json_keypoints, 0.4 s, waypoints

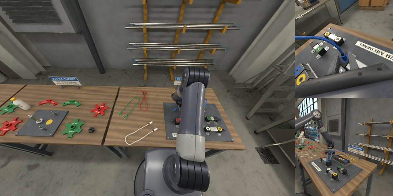R 415 -180 73, -52 -65 -56, -79 62 1, 26. Base. Head 4 50. Camera 19 158 767, 64 4 -77, 7 -100 0
{"arm": {"points": [477.1, -102.4, 139.8, 433.2, -194.8, 72.9, 396.8, -166.1, 73.3]}, "base": [0.0, 0.0, 0.000], "head": [0.067, 0.871]}

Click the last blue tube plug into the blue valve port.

{"arm": {"points": [486.2, -92.4, 153.1, 442.9, -183.8, 84.5, 406.4, -155.3, 85.3]}, "base": [-0.1, -0.1, 0.000]}
